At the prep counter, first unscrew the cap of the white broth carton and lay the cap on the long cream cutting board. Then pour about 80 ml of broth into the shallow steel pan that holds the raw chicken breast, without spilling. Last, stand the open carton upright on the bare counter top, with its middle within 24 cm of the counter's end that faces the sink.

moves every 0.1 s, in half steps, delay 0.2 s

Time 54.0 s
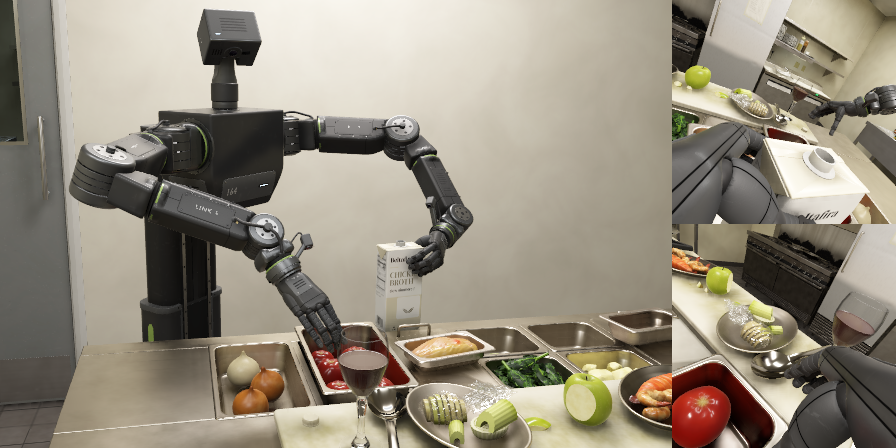C512 R500607535531593517554498416081t513490603i518589604m503589605r490590602l476587586e402541544 L544597624412537472470500595055t514492605i518424607m504426606r490426603l478426592e545538708

R515488603517504473500e500510500
R517486615519504469500
R517486619519504467500
R517486619519504467500
R517486619521504467500
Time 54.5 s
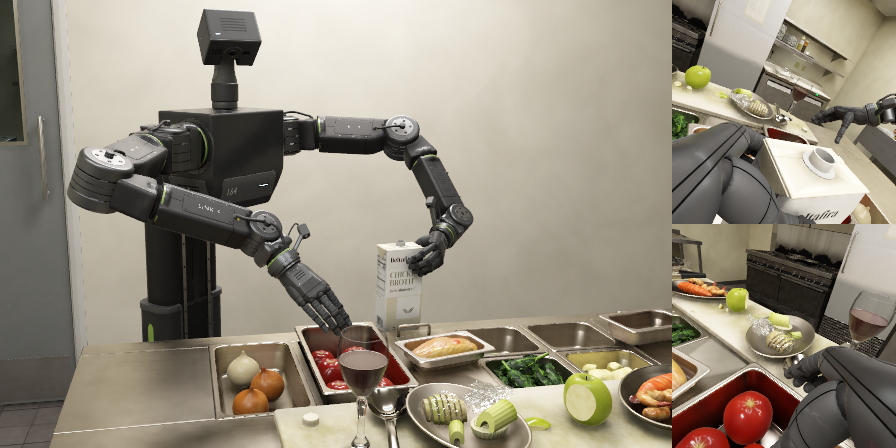C512 R504605555548584525551497414081t513489603i518589604m503590605r490590602l476588586e403544544 L544597624412537472470500595055t514492605i518424607m504426606r490426603l478426592e545538708

R517486619521504467500
R517488619521504467500e548548506
R517488619519504467500e558554509
R519488619519504467500e563570517
R519488619519504467500e553598532
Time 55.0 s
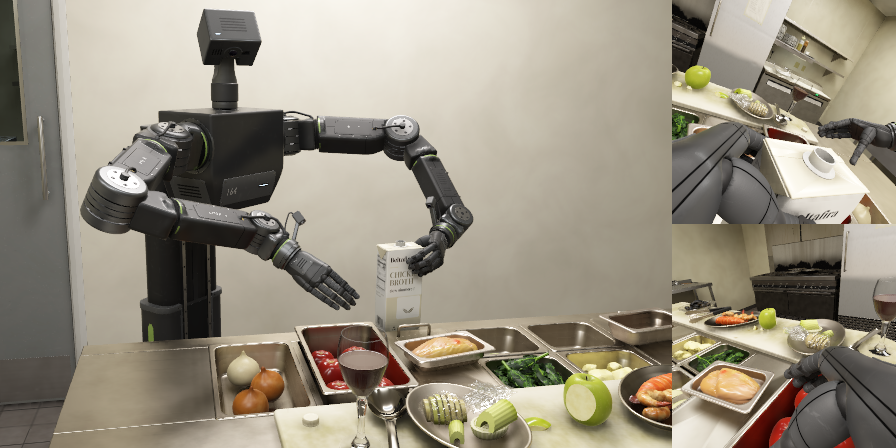C512 R508601582568565534547498412081t513489603i518589604m503590605r490590602l476588586e411555545 L544597624412537472470500595055t514492605i518424607m504426606r490426603l478426592e545538708

R517488617519504467500e542618546
R515488603517504471500e529618557
R512490582515504477500e517602557
R506494550509502486500e506566540
hold
